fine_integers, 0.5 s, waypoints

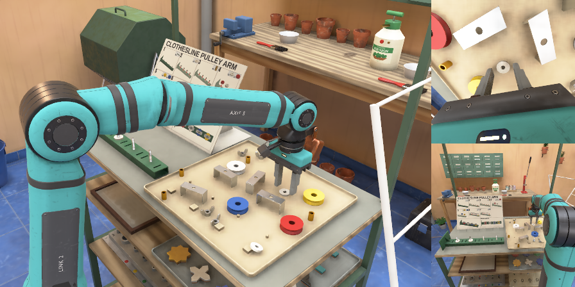R 683 -94 30, 0 0 -100, -7 100 0, 43. Camera -21 -685 667, 53 69 -49, 80 -61 2
68331,-9363,2963,1105,-31354,22,4252

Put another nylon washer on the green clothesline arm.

68304,-9312,1722,1065,-31366,-39,4252
